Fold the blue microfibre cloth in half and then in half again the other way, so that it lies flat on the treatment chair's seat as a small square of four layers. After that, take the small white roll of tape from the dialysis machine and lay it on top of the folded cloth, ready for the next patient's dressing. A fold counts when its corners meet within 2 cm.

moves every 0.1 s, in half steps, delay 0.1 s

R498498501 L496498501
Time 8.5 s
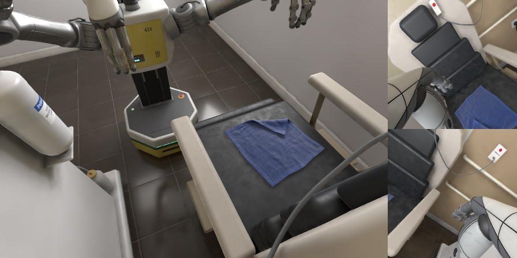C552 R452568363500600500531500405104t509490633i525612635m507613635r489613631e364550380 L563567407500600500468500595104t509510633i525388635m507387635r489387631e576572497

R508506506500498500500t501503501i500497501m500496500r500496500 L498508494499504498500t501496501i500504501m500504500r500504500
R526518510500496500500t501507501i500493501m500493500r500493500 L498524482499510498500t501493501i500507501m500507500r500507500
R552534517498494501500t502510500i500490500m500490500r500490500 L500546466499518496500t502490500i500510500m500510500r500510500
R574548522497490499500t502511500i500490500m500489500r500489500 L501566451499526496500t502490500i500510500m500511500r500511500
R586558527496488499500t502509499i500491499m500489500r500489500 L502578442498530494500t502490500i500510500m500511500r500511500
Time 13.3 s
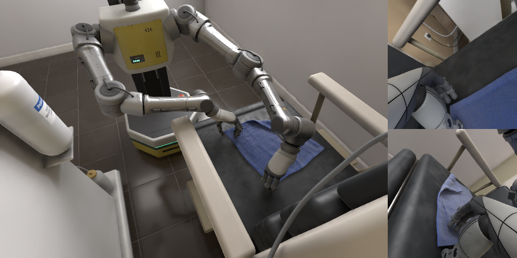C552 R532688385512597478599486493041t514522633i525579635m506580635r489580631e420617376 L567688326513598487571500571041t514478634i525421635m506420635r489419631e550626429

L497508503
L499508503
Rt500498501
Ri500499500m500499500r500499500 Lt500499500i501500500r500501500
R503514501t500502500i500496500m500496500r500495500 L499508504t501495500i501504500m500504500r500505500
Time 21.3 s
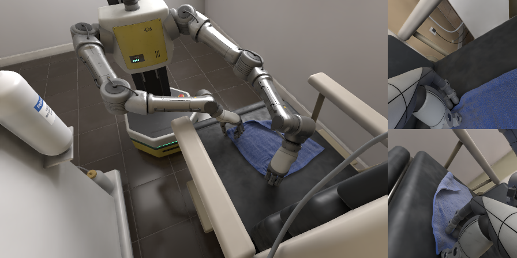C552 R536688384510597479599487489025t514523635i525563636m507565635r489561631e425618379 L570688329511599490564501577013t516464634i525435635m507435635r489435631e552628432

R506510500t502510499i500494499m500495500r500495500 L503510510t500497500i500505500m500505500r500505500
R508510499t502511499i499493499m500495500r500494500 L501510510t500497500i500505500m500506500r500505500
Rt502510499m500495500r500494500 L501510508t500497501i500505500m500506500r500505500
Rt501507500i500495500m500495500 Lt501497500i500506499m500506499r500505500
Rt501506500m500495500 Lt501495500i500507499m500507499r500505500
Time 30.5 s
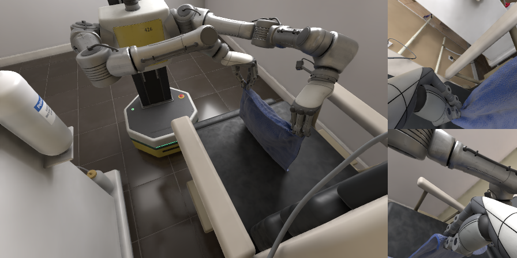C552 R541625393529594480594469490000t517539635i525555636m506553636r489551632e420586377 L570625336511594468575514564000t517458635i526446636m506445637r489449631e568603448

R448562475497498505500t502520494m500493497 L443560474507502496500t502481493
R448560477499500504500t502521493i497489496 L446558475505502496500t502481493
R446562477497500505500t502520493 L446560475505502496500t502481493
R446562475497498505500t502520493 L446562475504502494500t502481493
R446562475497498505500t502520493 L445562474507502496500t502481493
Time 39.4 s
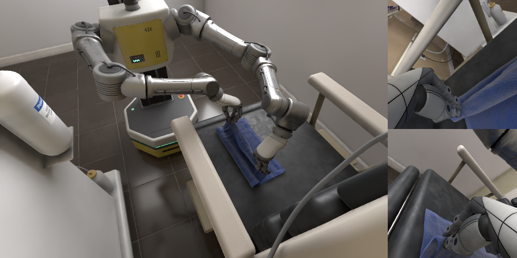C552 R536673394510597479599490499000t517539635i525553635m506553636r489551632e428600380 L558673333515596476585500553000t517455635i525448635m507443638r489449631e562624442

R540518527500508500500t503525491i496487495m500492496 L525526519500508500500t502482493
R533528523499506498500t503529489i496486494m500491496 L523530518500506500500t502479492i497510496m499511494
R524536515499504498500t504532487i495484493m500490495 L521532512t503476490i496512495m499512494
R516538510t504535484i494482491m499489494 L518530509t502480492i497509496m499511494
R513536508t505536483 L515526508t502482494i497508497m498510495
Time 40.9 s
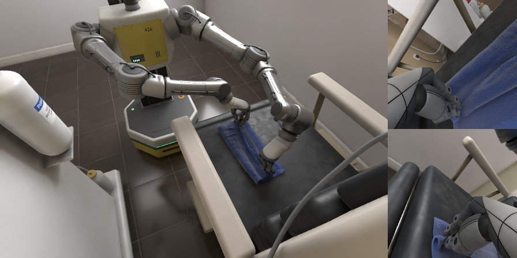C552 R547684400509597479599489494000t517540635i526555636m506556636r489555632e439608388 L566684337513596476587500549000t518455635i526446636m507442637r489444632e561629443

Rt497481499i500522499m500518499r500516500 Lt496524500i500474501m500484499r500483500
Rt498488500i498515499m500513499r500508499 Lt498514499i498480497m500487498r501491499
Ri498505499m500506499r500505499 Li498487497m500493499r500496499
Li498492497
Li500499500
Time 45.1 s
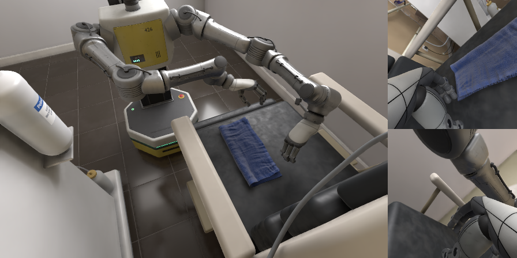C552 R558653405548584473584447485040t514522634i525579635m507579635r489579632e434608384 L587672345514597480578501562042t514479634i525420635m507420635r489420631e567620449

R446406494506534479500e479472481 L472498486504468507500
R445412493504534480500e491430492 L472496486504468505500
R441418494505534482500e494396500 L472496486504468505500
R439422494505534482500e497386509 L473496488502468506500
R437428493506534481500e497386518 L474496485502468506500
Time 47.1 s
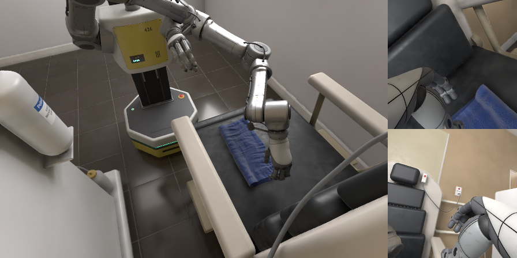C552 R491600395543558431479432430040t514522634i525579635m507579635r489579632e424536408 L561677330499600506475494597042t514479634i525420635m507420635r489420631e561626441

Re501494508 L491516497
R494498500 L494504500500498500500
hold
hold
hold
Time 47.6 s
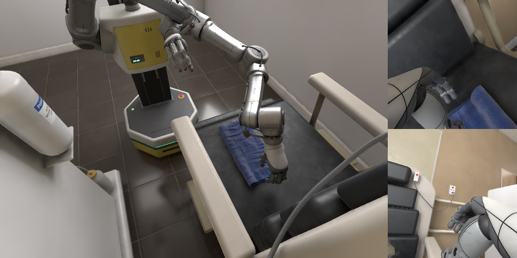C552 R490600394542558430477432430040t514522634i525579635m507579635r489579632e423535409 L560679330498600507471493596042t514479634i525420635m507420635r489420631e559627440

hold
L500498500
hold
R497500503 L500496500
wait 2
R498498501
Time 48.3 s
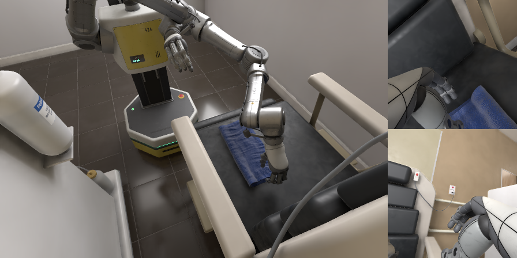C552 R490601395542558430477432430040t514522634i525579635m507579635r489579632e424535409 L561679330498600507472493596042t514479634i525420635m507420635r489420631e559627440

Ri500502501m500499500
Rt499493501i499510502m499490496r500494497
Rt497481502i496521502m499477478r499476484
Rt495472500i493528499m500470457r500465461
Rt496477498i494520498m501480453r500472452
Rt498485497i496512497m501492469r501489459
Ri498505498m501498490r501499481
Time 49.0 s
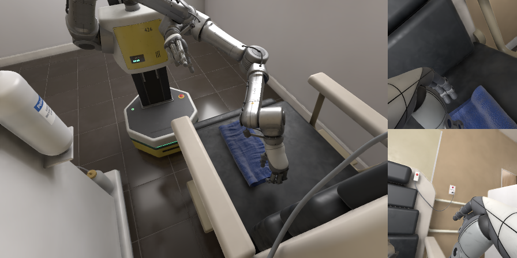C552 R490600395542558430477432430071t509492634i517610635m507547583r489543577e424535409 L561679330498600507472493596042t514479634i525420635m507420635r489420631e559627440

Rm500500496r501499493
Rr500500496
L498506501
L498522501
L499534503
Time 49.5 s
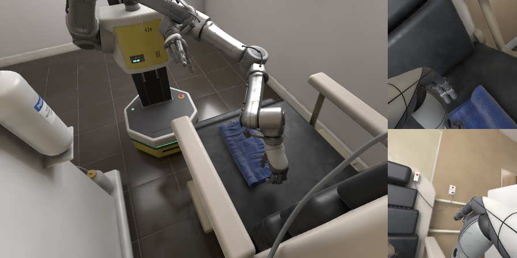C552 R490600395542558430477432430072t509490633i517609635m507547580r489543572e424535409 L561681329498600507472493596042t514479634i525420635m507420635r489420631e559628439

L497536503
L497532503
L498524501
L500514500
L499506503t500499500
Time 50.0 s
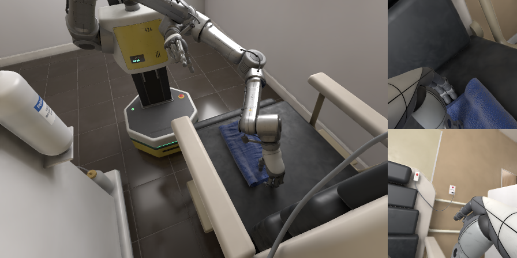C552 R490600395542558430477432430072t509490633i517609635m507547580r489543572e424535409 L561688329498600506472493596043t514479634i525421635m507420635r489420631e558632439

L499506503
hold
Lt500498500i500499500
R494498500502502499500t501505501i500498500 L497506505t501496500i500503500m500503500r500503500
R485498499501504497500t501509501i499495500e497494505 L498506507t501495500i500504500m500505500r500504500
R472496497502510493500t502511501i500492500e496484514 L497506509r500504500
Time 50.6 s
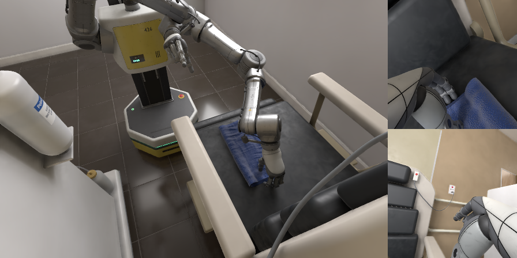C552 R488601394541558430476433430064t509495634i516603637m507547580r489543572e423534410 L560688330498600506472494596039t514478634i525422635m507423635r489422631e558632440

R458494495503516489500t502510500i500495499e494480519 L497506509t501495500i500504500m500505500r500504500
R441496492504522486500t501509499e488472527 L495506510i500504500m500505500r500504500
R421498490505528484500t502509500i500496499e486464540 L495506510t501496500i500504500m500505500r500504500
R410498489506532481500t501503500i500493500e483456552 L495506510t501496500i500504500m500505500r500504500
R406500490506534481500t501504500i500492499e482456556 L497506509i500504500m500505500r500504500
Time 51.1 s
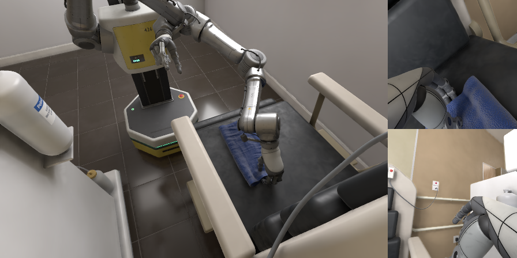C552 R472600392535555424454440435046t512509634i516595636m507547580r489543572e420526419 L560688332498600506472493596026t515471634i525428635m507430635r489428631e559632441

R406502488506534481500t501503500i500496500e481460552 L495506510t500497500i500504500m500505500r500504500
R403502487506536481500i500497500e478466543 L495506510t500498501i500505500m500505500r500504500
R403502487506536481500t500503500i500496500e472474524 L495506510t500498501i500505500m500505500r500504500
R405502486506536479500t500508500i500490500m500500497r500501497e463484497 L495506510t500499501i500505500m500505500r500504500
R405502486508534479500t500501500i499500500m500499500r501500500e454490475 L495506510t500498501i500505500m500505500r500504500
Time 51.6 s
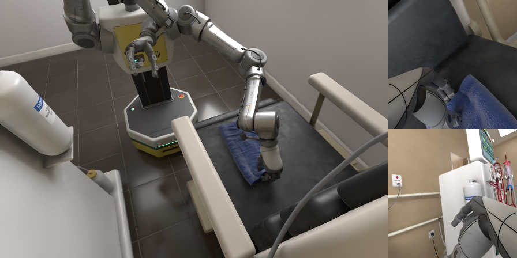C552 R447601389521554419426454450037t513514634i516586635m507547580r489543571e413518427 L560688333498600507472493596012t516465634i525435635m507437636r489435631e560633443

R405502486508534480500t500499500i500503500m500500501e447494465 L495506510t500498501i500505500m500506500r500504500
R405502486506534481500e442496464 Lt500498501i500505500m500506500r500504500
R405502486506536481500e438498463 Lt500497500i500506500m500507499r500505500
R405502486506536481500e429498464 Lt501496500i500506499m500508498r500505500
R405502486506534479500r499500500e421500465 Lt501497500i500507499m500504498r500505500
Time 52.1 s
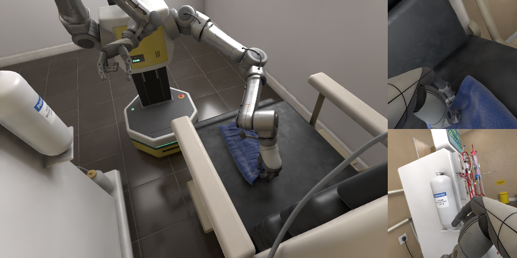C552 R422602385507557418408472473039t512513634i516589635m506547581r490543572e397516419 L559688334498600506472493596005t516462635i525440636m507442637r489441631e561633444

R405504486506534479500e414502467 L498504507t500499500i499508499r500505500
R405502485506534481500e406504469 L497498509m499503498r500505500
R405504485506534481500e399508474 L495490510t501496499i499504499m499505498r500505500
R404504483506534481500e394512478 L495482510t502483495i498509496m499508497
R405508478505530482500 L495476512t504470489i496515493m499511495
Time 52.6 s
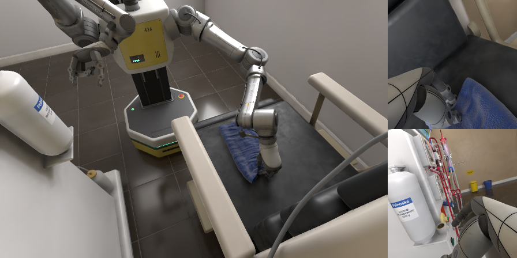C552 R398603381494561421400491500039t512512634i516589635m506547581r489543571e371517413 L559686336498600507472493596004t516464635i526444636m507442637r489448631e562632445

R407514473503526484500e387534469 L497472511t505463483i495519490m499513493
R416522468503520489500 L497476509t505464484i495519491
R429528464502514493500 L496480506t504465484
R447526467501508497500 L497486505t504465484
R465518476 Lt504465484m499514493
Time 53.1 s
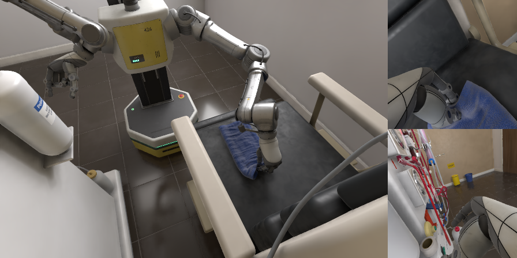C552 R378609373488565425401500516039t512512634i516589635m506547581r489543571e347526407 L558681338498600507471493596002t517461635i528445636m507442637r489449631e564630447

R481510485 Lt504465484
Lt504465484
Lt504465484
Lt504465484
Lt504465484
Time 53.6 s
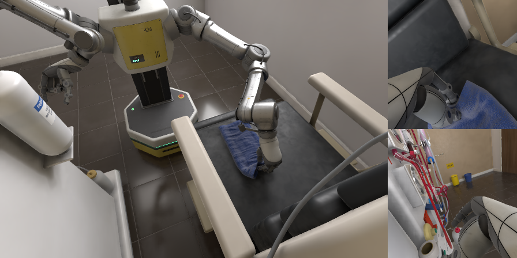C552 R375610371487564424401500516039t512512634i516589635m506547581r489543571e345527406 L558681338498600507471493596001t517461635i528445636m507442637r489449631e564630447

Lt504465484
Lt504465484
Lt504465484
Lt504465484
Lt504465484
Lt504465484
Lt504465484
L499494503t504465484
L496484514t504465484
L492470528t504465484
L488458542502498499500t504465484e523474526
L483452552503498501500t504465484
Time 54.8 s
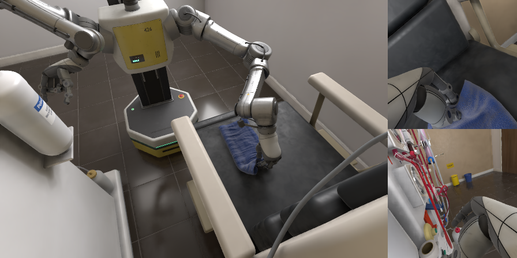C552 R375610371487564424401500516039t512512634i516589635m506547581r489543571e345527406 L557676343498600507471493595001t517461635i528445636m507442637r489449631e567627451

L481452559503498501500t504465484
L479460564503498501500t504465484
L478476570503496503500t504465484
L477492573505496503500t504465484
L477506573t504465484
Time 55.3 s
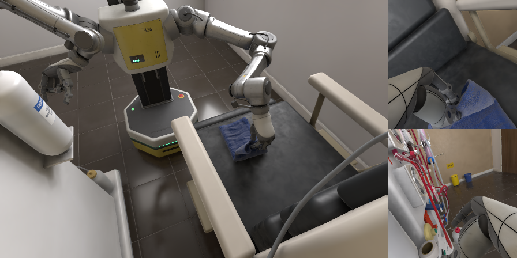C552 R375610371487564424401500516039t512512634i516589635m506547581r489543571e345527406 L552668359497600508468492594001t517461635i528445636m507442637r489449631e574622464

L477512571503498501500t504465484
L481514559503498501500t504465484
L486512542503498501500t504465484
L492506521t504465484
Lt504465484
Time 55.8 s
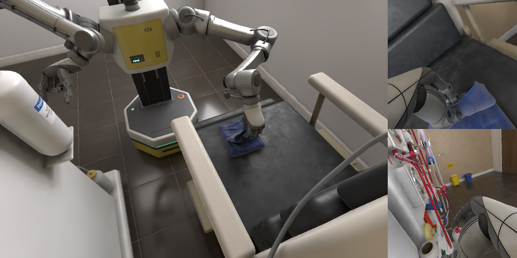C552 R375610371487564424401500516039t512512634i516589635m506547581r489543571e345527406 L548671372497600509467490594001t517461635i528445636m507442637r489449631e577623473

L498498501503500501500t504465484
Lt504465484
Lt504465484
Lt504465484
L501498502t504465484
Lt504465484
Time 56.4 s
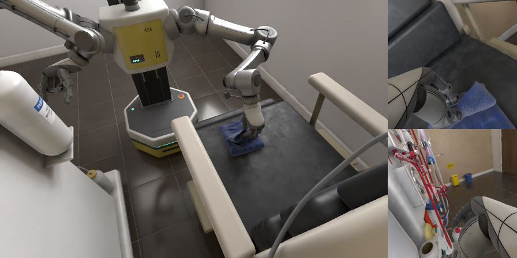C552 R375610371487564424401500516039t512512634i516589635m506547581r489543571e345527406 L548671372496599510467489594001t517461635i528445636m507442637r489449631e577623473

L495500512t504465484
L488502527t504465484
L484504541t504465484
L482506548t504465484
L484514543t504465484e508496531
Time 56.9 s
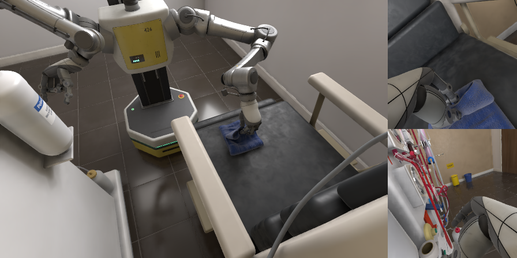C552 R375610371487564424401500516039t512512634i516589635m506547581r489543571e345527406 L545673380496599510467490594001t517461635i528445636m507442637r489449631e579623479

L489528531500500500500t504465484
L494534521t504465484
L494534514t504465484
L494524508t504465484
L497510503t504465484
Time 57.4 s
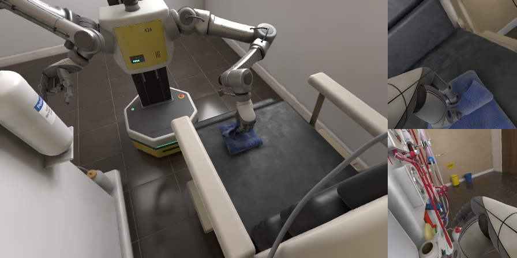C552 R375610371487564424401500516039t512512634i516589635m506547581r489543571e344528406 L543681384496599510467490594001t517461635i528445636m507442637r489449631e579625483

Lt504465484
Lt504465484
Lt504465484
Lt504465484
L497498505t503470487i493514494m499510494r500497500
L497498509t500489495i496500498m499496497r500489501
L497498511t498510499i499482501m499483499r500478501
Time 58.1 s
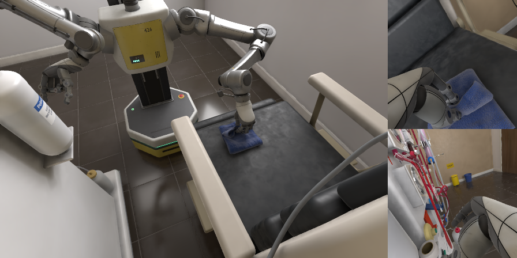C552 R375610371487564424401500516039t512512634i516589635m506547581r489543571e345528406 L543681386496599510467490594004t517460634i525441636m507439636r489442632e579625483

Lt497517500i500480500m499485499r500476500
Lt497520500i499479499m500484499
Lt498511501i499490499m500491500r500491499
L495498510504500501500t499503500i500497499m500495500
L493496525509500503500i500501500m500499500r500499500
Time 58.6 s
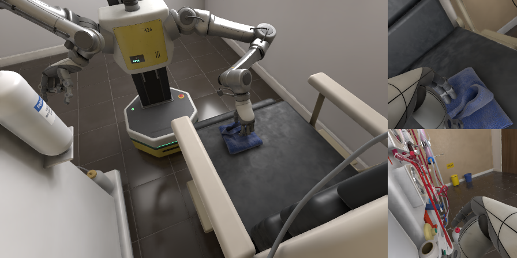C552 R375610371487564424401500516039t512512634i516589635m506547581r489543571e344528406 L543681387496599511467488594042t514478634i525420635m506421635r489421631e579625484

L491494539514500506500
L489492545519500506500
L489492545519500506500
L489492545519500506500
L491494545519500506500
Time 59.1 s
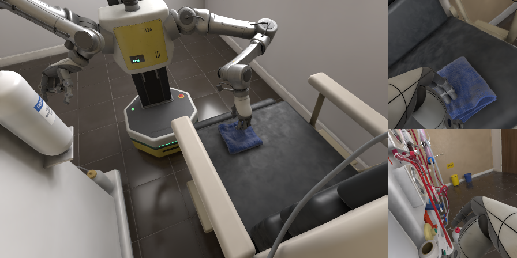C552 R375610371487564424401500516039t512512634i516589635m506547581r489543571e345528406 L540680400490596527468471590040t514478634i525421635m506421635r489421631e581619487

L491494543519500506500
L492490540519500506500
L490484539519500506500
L494470533514500504500
L500452521507502502500
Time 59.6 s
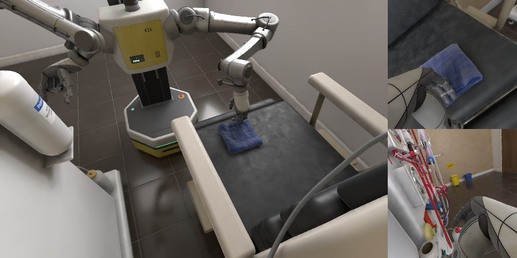C552 R375610370487564424401500516039t512512634i516589635m506547581r489543571e345528406 L538676409486591540470458585040t514478634i525421635m506421635r489421631e581614489

L520444504498506501500
L548448487489512499500
L575458472480518498500
L589468465478522497500
L596470467476524497500e500468538
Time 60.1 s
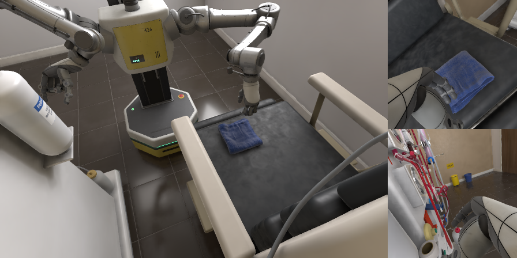C552 R375610371487564424401500516039t512512634i516589635m506547581r489543571e345528406 L552665405491594532480467592040t514478634i525421635m506421635r489421631e582605497

Re505498496 L598464472476522497500
R498506492 L594448484476520497500
R495518478 L589436501478520497500
R491530465 L578426515482518495500
R488532458 L569416524484514497500
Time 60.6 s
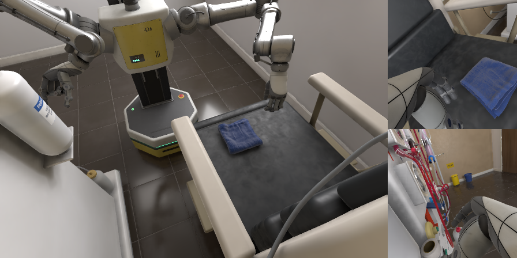C552 R375614366487564424401500516039t512512634i516589635m506547581r489543571e345529403 L577651401497599514498486599040t514478634i525421635m506421635r489421631e581593507

R488534456 L561410533487512498500
R490534457499500498500 L555408539489510499500
R491530461 L548408543491508499500
R493528465e510516480 L544408547493508498500
R492524469 L541410548493508498500
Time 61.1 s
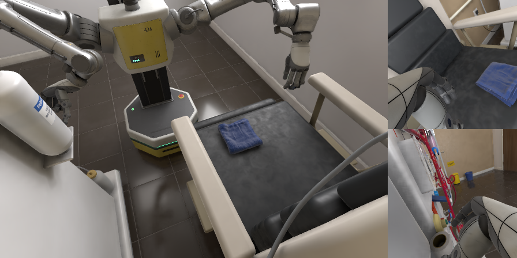C552 R373623354487564424401500517039t512512634i516589635m506547581r489543571e346535397 L592626412500600503508497600040t514478634i525421635m506421635r489421631e575579519

R494522475 L538412547494506500500
R493518479 L530426541496506499500
R494516481e497520484 L520444529
R496512487e495518485 L510466518500502500500
Re497512490 L503486510500500500500
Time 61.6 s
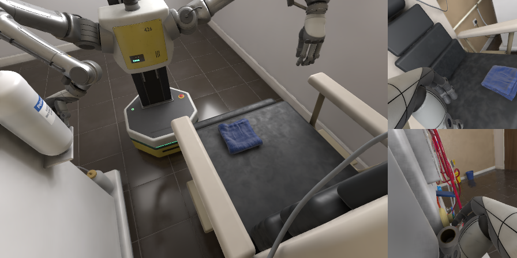C552 R372627349487564425401500517039t512512634i516589635m506547581r489543571e346539393 L598612419500600500512500599040t514478634i525421635m506421635r489421631e572572524

hold
hold
R498498501 L496500499
L484512497501506497500
L473528494500514494500
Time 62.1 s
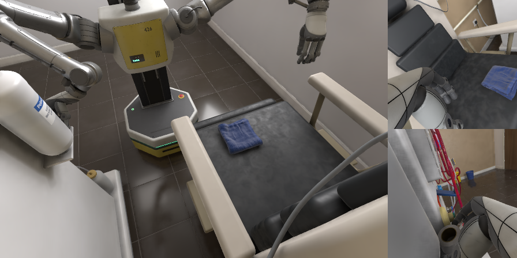C552 R372627349488564424401500516039t512512634i516589635m506547581r489543571e346539393 L597614419501600500514500599040t514478634i525421635m506421635r489421631e571571525

L458548488501524489500
L447560486502530487500
L438568482502534487500
L436572483502534487500
L436572483502534487500
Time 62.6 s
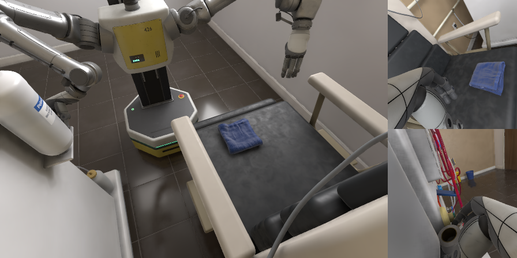C552 R372627349488564424401500516039t512512634i516589635m506547581r489543571e346539393 L583631415513599500541494591040t514478634i525421635m506421635r489421631e573574523

L438572482502534487500
L438572484502534487500
L438572482501534485500
L436572483501534485500
L436574485502534487500
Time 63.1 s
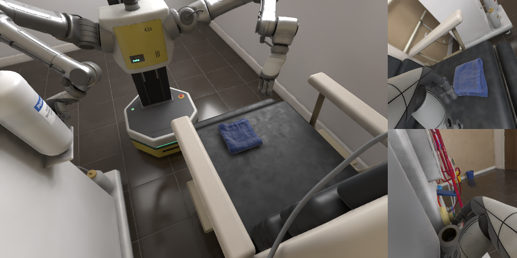C552 R372627349488564424401500516039t512512634i516589635m506547581r489543571e346539393 L569648410525597497563486576040t514478634i525421635m506421635r489421631e578585516

L441576486502532487500
L444578484501528489500
L454576488502520493500
L466570492501510496500
L477558495499504498500
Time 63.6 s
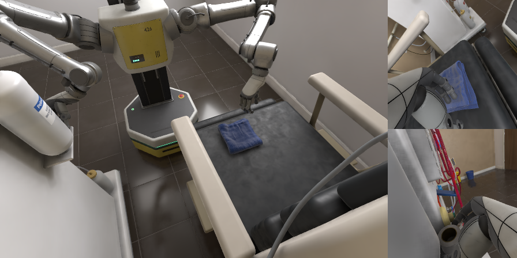C552 R372627349488564424401500516039t512512634i516589635m506547581r489543571e346539393 L557669406532595493576479561040t514478634i525421635m506421635r489421631e581600507

L485544499
L492524501
hold
hold
hold
L499510498
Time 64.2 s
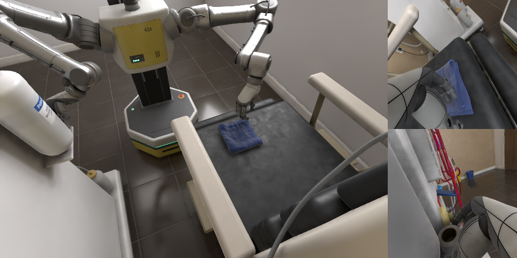C552 R372627349488564424401500516039t512512634i516589635m506547581r489543571e346539393 L555675406532595492577479561040t514478634i525421635m506421635r489421631e582604506

L501524496
L501530496
L499526498
L498522501
L501516502
